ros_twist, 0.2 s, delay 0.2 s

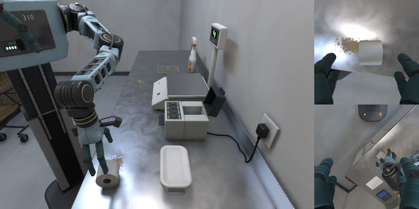R 444 -95 1347, 0 0 -100, 0 100 0, 112, tips 19 -66 131, 19 66 131, -19 66 131, -19 -66 131. L 550 26 1022, 6 10 -99, 80 -60 -1, 106, tips 19 61 131, 19 -61 132, -19 -61 132, -19 61 131. Camera 953 -109 1440, -62 58 -52, 69 72 -1

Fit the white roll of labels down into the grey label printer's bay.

right_twist: {linear: {x: 0.000, y: 0.002, z: 0.000}, angular: {x: 0.00, y: 0.00, z: 0.00}}
right_gripper: {position: 0.112}
right_thumb: {thumb_x: 0.000, thumb_y: 0.000, thumb_z: 0.000}
right_index: {index_x: 0.000, index_y: 0.000, index_z: 0.000}
right_middle: {middle_x: 0.000, middle_y: 0.000, middle_z: 0.000}
right_ring: {ring_x: 0.000, ring_y: 0.000, ring_z: 0.000}
left_twist: {linear: {x: 0.000, y: -0.003, z: -0.004}, angular: {x: 0.00, y: 0.00, z: 0.00}}
left_gripper: {position: 0.106}
left_thumb: {thumb_x: 0.000, thumb_y: 0.000, thumb_z: 0.000}
left_index: {index_x: 0.000, index_y: 0.000, index_z: 0.000}
left_middle: {middle_x: 0.000, middle_y: 0.000, middle_z: 0.000}
left_ring: {ring_x: 0.000, ring_y: 0.000, ring_z: 0.000}
